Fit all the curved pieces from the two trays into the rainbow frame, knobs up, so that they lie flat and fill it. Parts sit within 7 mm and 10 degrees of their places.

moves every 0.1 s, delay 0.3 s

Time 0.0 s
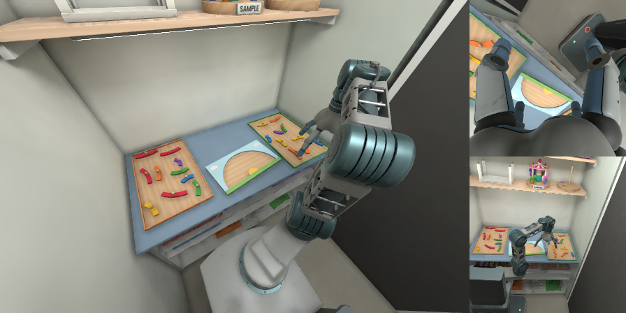C547 R582605364500600500410500456160t500407658i593500658m500593658r407500658e555550298

hold
B496500498
B485500492
B471500485
B459501478
B449501472
R501501499 B443502470
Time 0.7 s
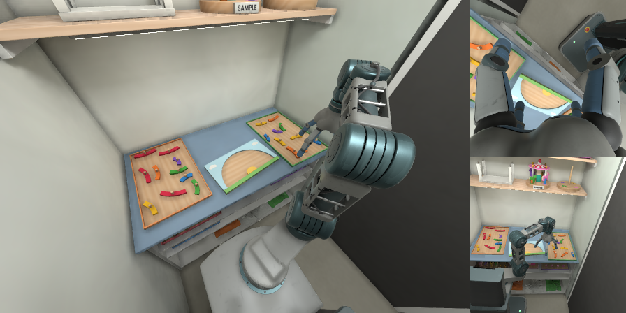C547 R582605364500600500410500456160t500407658i593500658m500593658r407500658e554550299

B441502470
B444502472
B450501476
B459501480
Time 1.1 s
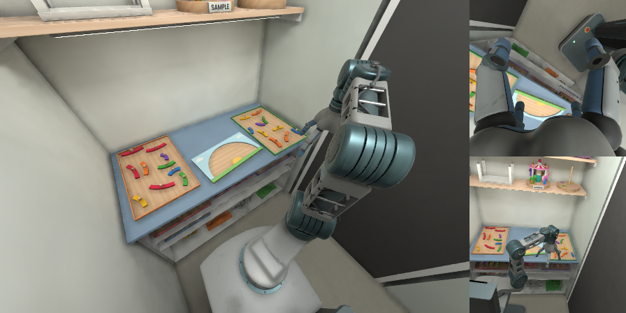C547 R582605364500600500410500456160t500407658i593500658m500593658r407500658e555550298

B470501485
R498500502 B485500493
R498500502
hold
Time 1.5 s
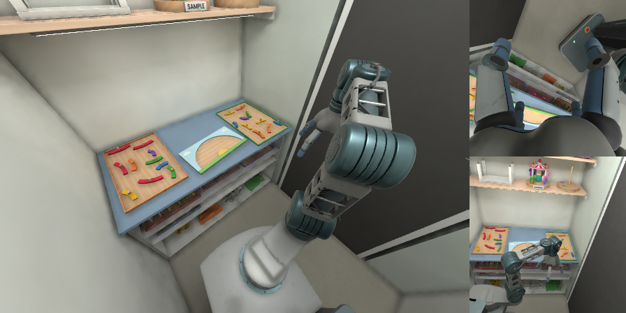C546 R582605364500600500410500456160t500407658i593500658m500593658r407500658e554550298

hold
hold
hold
hold
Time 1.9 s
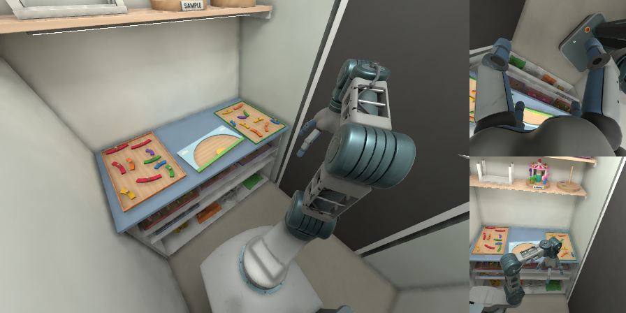C547 R582605364500600500410500456160t500407658i593500658m500593658r407500658e555550298

hold
R500500500
R500495500e500495500
R500487500e500487500
R500480500e500480500
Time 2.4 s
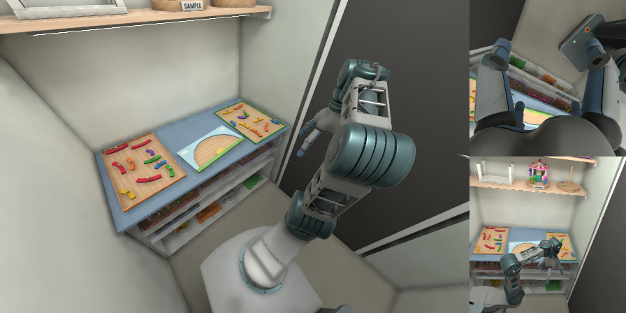C547 R582605364500600500410500456160t500407658i593500658m500593658r407500658e555550298

R500475500e500478501
R500474500e500478501
R499476500e500478500
R500478500e500478500
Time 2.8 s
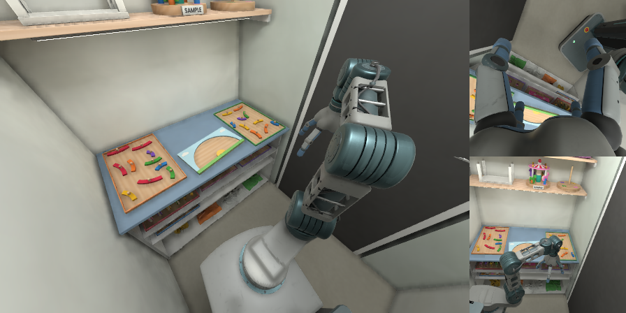C547 R582605364500600500410500456160t500407658i593500658m500593658r407500658e555550298

R500480500e500478500
R500482500e500478500
R499488500e500481499
hold
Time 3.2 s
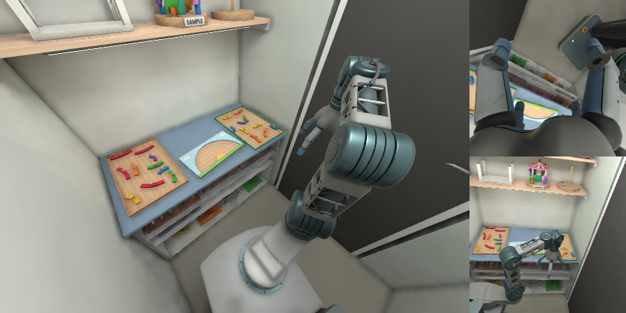C547 R582603364500600500410500456160t500407658i593500658m500593658r407500658e555549298

R500500500
hold
hold
hold
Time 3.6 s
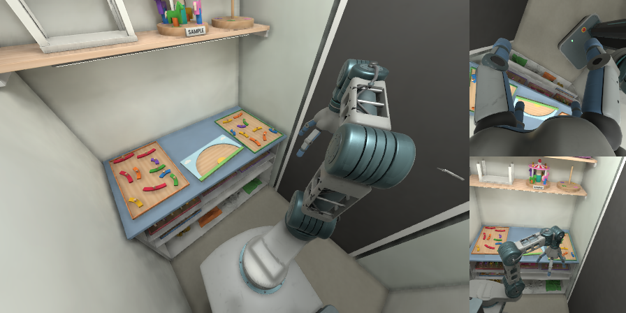C546 R582605364500600500410500456160t500407658i593500658m500593658r407500658e555550298

B501500499
B505500491
B511500478
R501501500 B517499463
B523499452
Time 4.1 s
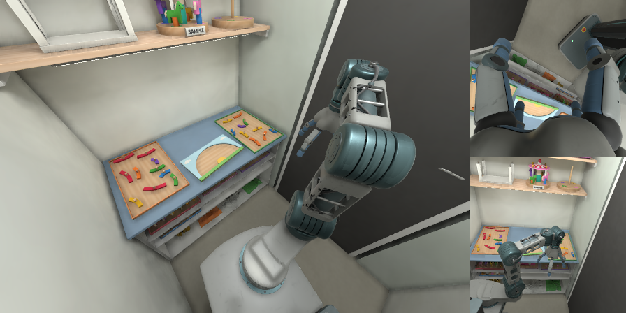C547 R582605364500600500410500456160t500407658i593500658m500593658r407500658e555550298

B528499443
B532498437
B535498429
R501500500 B537498427
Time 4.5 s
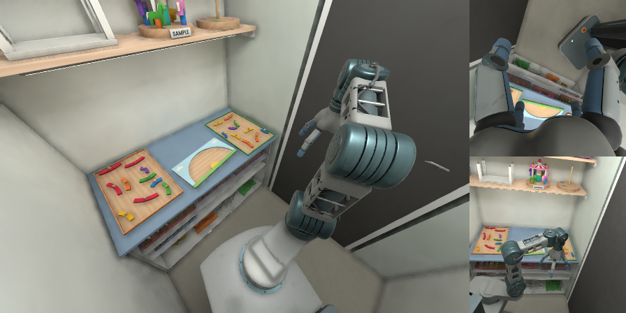C547 R582605364500600500410500456160t500407658i593500658m500593658r407500658e555550299

B537497426
B537497426
B535498431
B532498439
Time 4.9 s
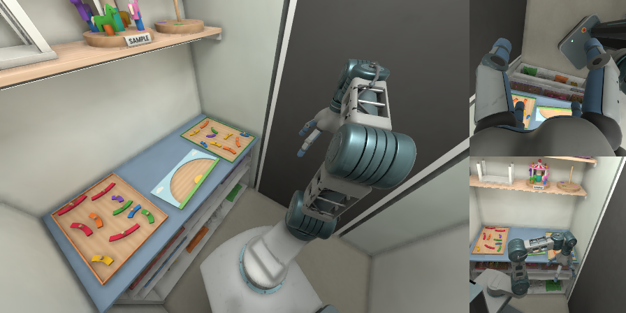C547 R582605364500600500410500456160t500407658i593500658m500593658r407500658e555550298

B528498445
B523499454
B517499467
R499500500 B511499479
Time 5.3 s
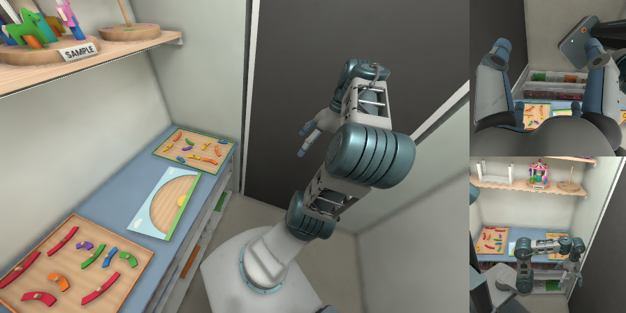C547 R582605364500600500410500456160t500407658i593500658m500593658r407500658e555550298

B505499491
R499500500 B502499503
B504500514
B508500525
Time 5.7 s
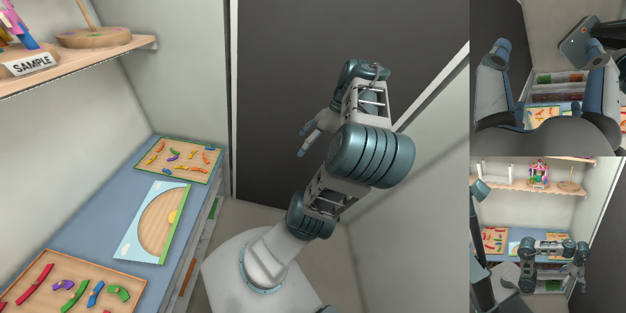C547 R582605364500600500410500456160t500407658i593500658m500593658r407500658e555550298

B512500536
R499500501 B515500546
B517500555
B520501563
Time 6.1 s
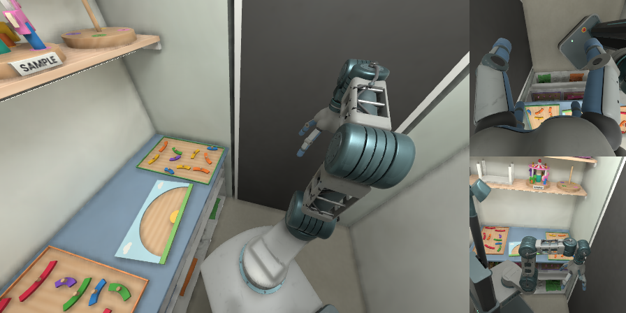C546 R582605364500600500410500456160t500407658i593500658m500593658r407500658e554550299

R499501500 B523501570
B524501575
B525502579
B526502582
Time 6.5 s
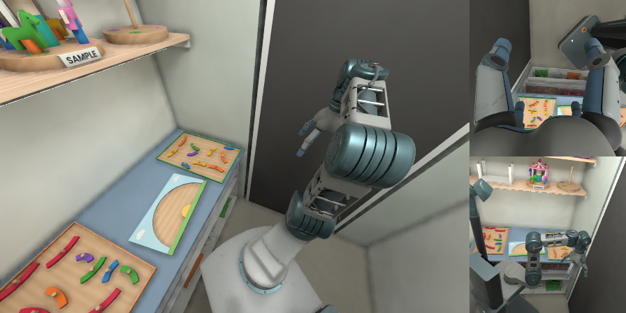C546 R582605364500600500410500456160t500407658i593500658m500593658r407500658e554550298

R499500501 B527502582
B526502580
B525502579
R500500499 B524502574
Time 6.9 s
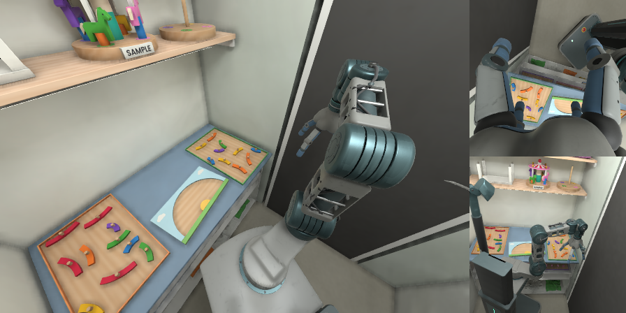C547 R581605364500600500410500456160t500407658i593500658m500593658r407500658e554550298

B523502568
B521502561
B518501553
B514501543
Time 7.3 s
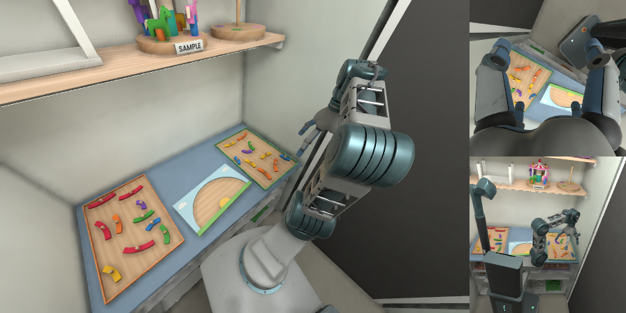C547 R581605364500600500410500456160t500407658i593500658m500593658r407500658e553550300

R501500499 B511501533
B508501523
R501501499 B505501512
hold
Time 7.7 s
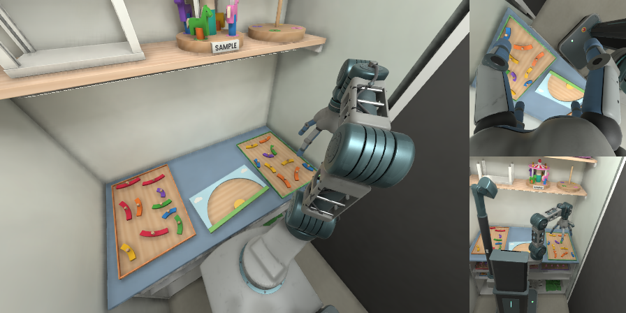C547 R581605364500600500410500456160t500407658i593500658m500593658r407500658e555550298

hold
hold
hold
R497502500500503500500t500504500i496500500m500496500r504500500 B500500500
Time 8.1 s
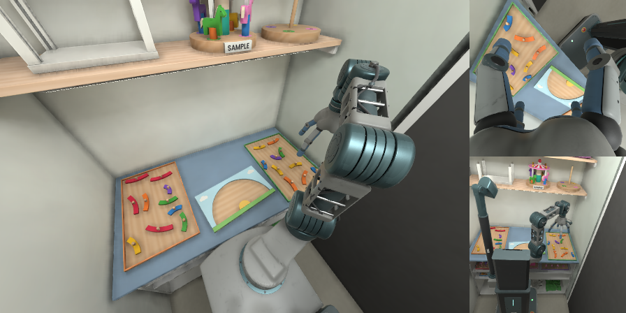C547 R582605364500600500410500456160t500407658i593500658m500593658r407500658e555550298

R493503501500506500500t500512500i488500500m500488500r512500500
R484506502500510500500
R475509504500514500500t500511500i489500500m500489500r511500500
R464513505500516500500t500511499i490500499m500490499r510500499
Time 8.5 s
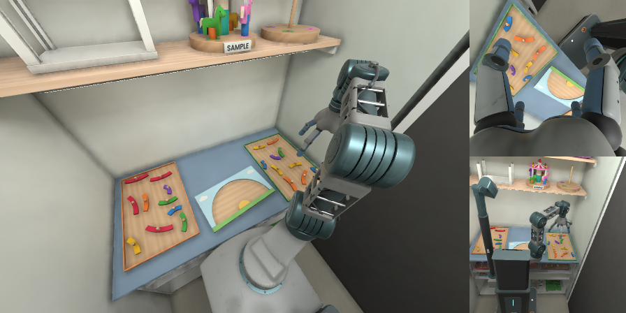C547 R582605364500600500410500456160t500407658i593500658m500593658r407500658e554550298

R456516506500517500500t500511500i489500500m500489500r511500500
R450519506500517500500t500511500i489500500m500489500r511500500
R448520507500517500500t500512500i488500500m500489500r512500500
R446520507500516500500t500512500i489500500m500489500r511500500
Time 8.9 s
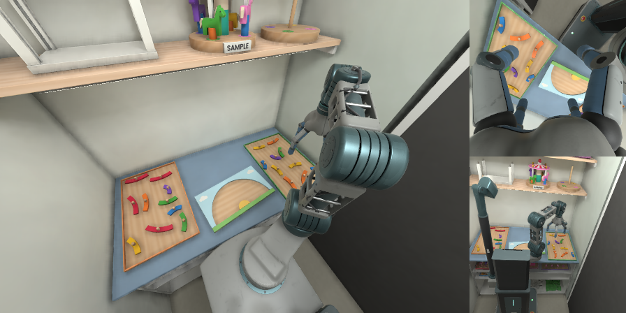C547 R571609365500600500403500475137t500423658i578500658m500578658r422500658e551550296

R446520507500517501500t500512500i489500500m500489500r511500500
R446520507500517501500t500512500i489500500m500489500r511500500
R446520507500517501500t500512500i488500500m500489500r511500500
R446521507500517501500t500512500i488500500m500488500r512500500
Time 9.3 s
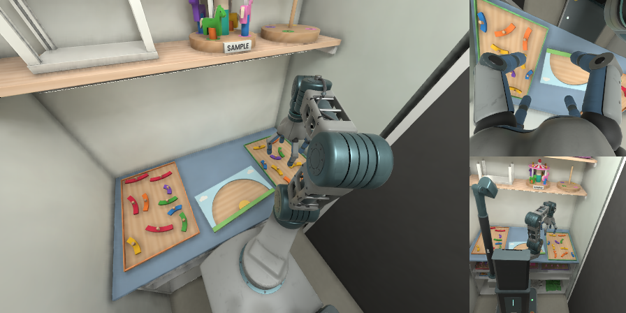C547 R553616368501600500400501496113t500436658i567500658m500567658r433500658e545551296

R446521507500517501500t500512500i488500500m500488500r512500500
R446520508500517501500t500512500i488500500m500488500r512500500
R446520508500517500500t500513500i487500500m500487500r513500500
R446521507501517500500t500513500i487500500m500487500r513500500
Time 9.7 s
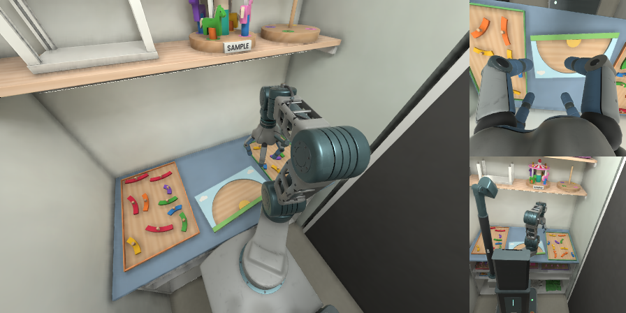C547 R527626371501600500403501524082t500452658i552500658m500553658r447500658e539551301

R446521507501517501500t500513500i487500500m500487500r513500500
R446520507501517501500t500508500i487500500m500487500r513500500
R446520508500517501500t500506500i487500500m500487500r513500500
R446520508500517501500t500505498i493500497m500493497r507500497
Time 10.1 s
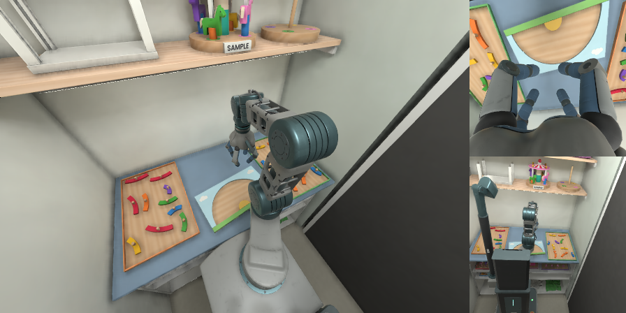C547 R507633374501600499411501545056t500466658i540500658m500540658r460500658e529550310

R446520508501517501500t500515493i481500490m500481490r519500490
R447520507501518500500t500505498i492500497m500492497r507500497
R446520507500518500500t500509496i484500493m500484493r516500493
R446520508500517501500t500510494i481500489m500480489r520500489
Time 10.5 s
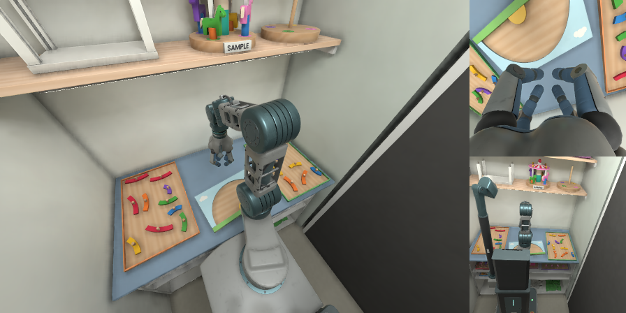C547 R481643377500600499426501568028t500477657i524500658m500524658r476500658e515550320

R446521508501517501500t500494503i509500504m500509504r491500504
R447521508501517501500t500490505i512500506m500511506r489500506
R446520508501517500500t500491505i511500506r489500506
R446520508501517501500
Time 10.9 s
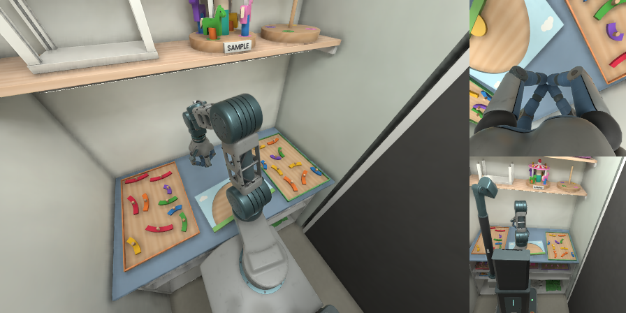C547 R461650380501600499443501582006t500487653i511500652m500512652r488500652e498553330

R446520508501517501500
R447520508501517501500
R446521508501517500500
R446521508501518500500
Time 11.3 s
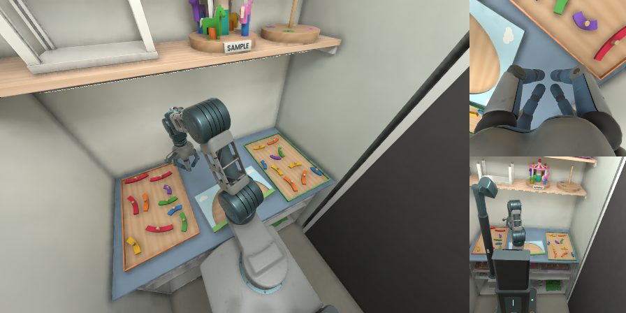C547 R436660383501600499468501595023t500479657i521500657m500521657r480500657e479560338

R447520508501518501500
R450519509501517501500
R454517508501517501500
R463516506501516501500
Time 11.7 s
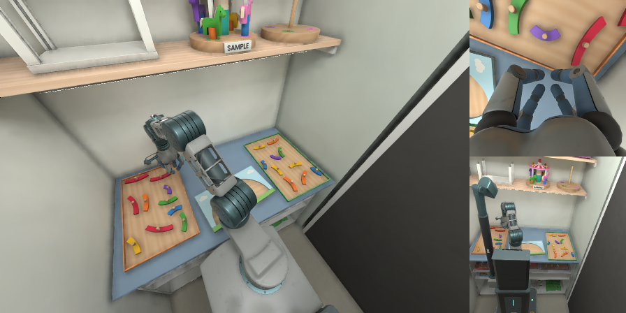C547 R413668386501600499493501600024t500479658i521500657m500521657r479500657e461573342

R473514505501514501500
R484511504501511501500
R491509503500507501500
R497506502
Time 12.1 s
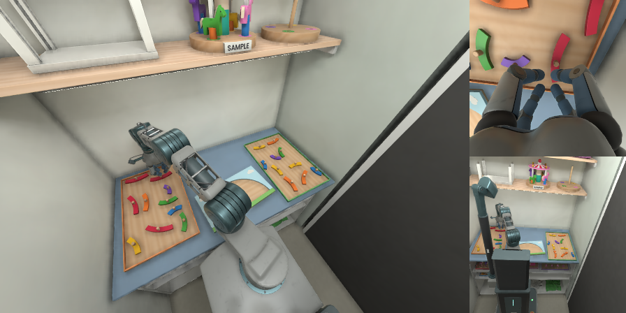C547 R394676388501600500518500598024t500479658i521500657m500521657r479500657e447591344

R500503501
R500501500
hold
hold
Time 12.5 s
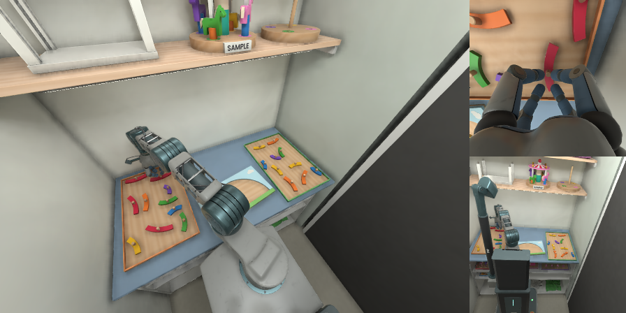C547 R389680389500600500529500596024t500479658i521500657m500521657r479500657e443599345

hold
R500510500500501500500
R499519501
R499520501
R499514500t500505500i496500500m500496500r504500500
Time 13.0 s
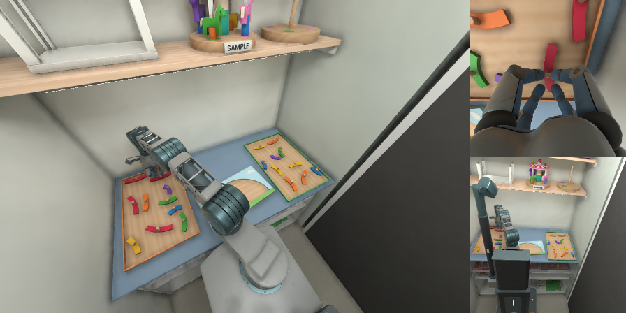C547 R389680390500600500528500596024t500479658i521500657m500521657r479500657e443599345

R500508500
R500505500t500505500i496500500m500495500r504500500
Rt500506500i495500500m500495500r505500500
Rt500505500m500495500
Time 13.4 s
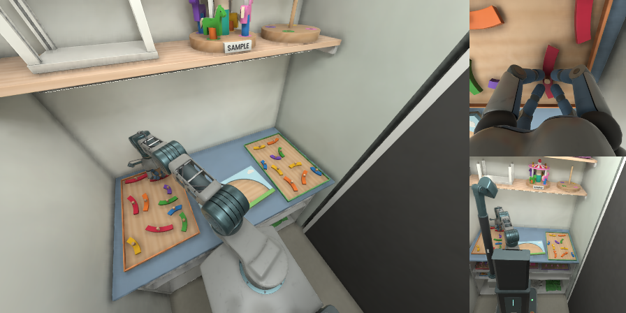C547 R389687390500600500529500596023t500479658i521500657m500521657r479500657e442603345

Rt500506500i495500500m500495500r505500500
Rt500501499i495500500m500500499r505500500
R500498500t500503499i499500499m500497499r502500499
R501495500t500506497i493500496m500491496r507500496
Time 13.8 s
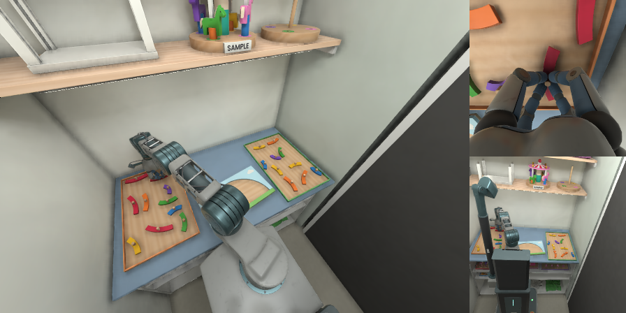C547 R389688390500600500529500596010t500486658i515500657m500516658r485500657e442604346

R501489500t500510495i488500493m500485493r512500493
R501484500500499500500t500511494i485500491m500483491r515500491
R503481499500497500500
R507480499500493500500i486500492
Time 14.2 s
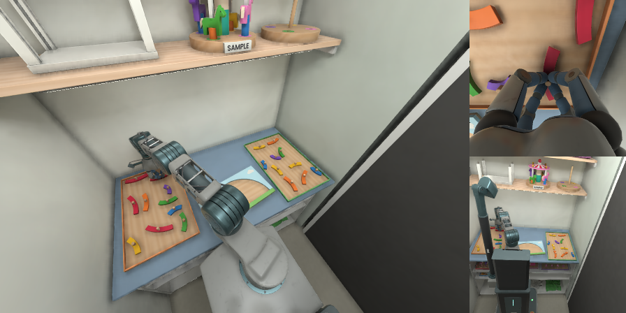C547 R389687390500600500529500596009t500488658i514500658m500515658r486500658e443603345

R515483499500488500500
R524487498500484500500
R535492497500482499500
R543495496500481499500
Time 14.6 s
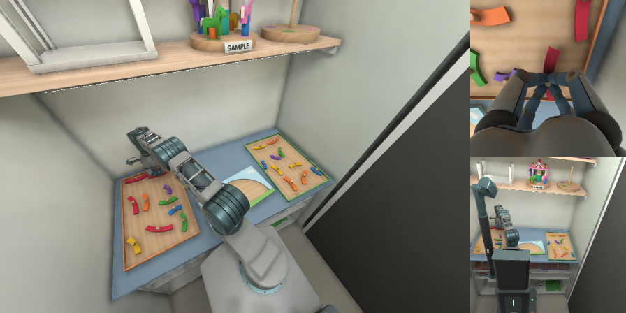C547 R390679390500600500524500597007t500489657i513500657m500515658r487500657e444597345

R549498495499481500500
R552500495499481500500
R554501495499481499500
R554501495499481499500
